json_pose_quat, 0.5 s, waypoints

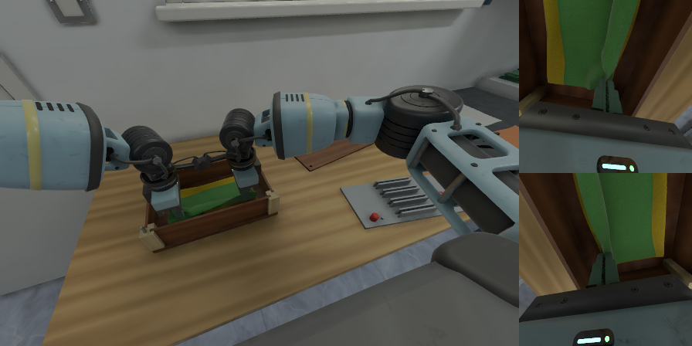R 519 -89 61, -1 0 -100, 100 3 -1, 3. L 515 91 59, -1 1 -100, -100 -3 1, 2. Base. Head -18 45. Camera 187 -25 484, 67 -22 -71, -31 -95 0
{"right": {"position": [0.519, -0.089, 0.061], "rotation": [0.001, -0.696, -0.718, 0.003], "gripper": 0.003}, "left": {"position": [0.515, 0.091, 0.059], "rotation": [0.002, -0.718, 0.696, 0.006], "gripper": 0.002}, "base": [0.000, 0.000, 0.000], "head": [-0.315, 0.788]}

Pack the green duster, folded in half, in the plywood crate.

{"right": {"position": [0.507, -0.090, 0.044], "gripper": 0.005}, "left": {"position": [0.503, 0.090, 0.043], "rotation": [0.002, -0.718, 0.696, 0.007], "gripper": 0.001}}
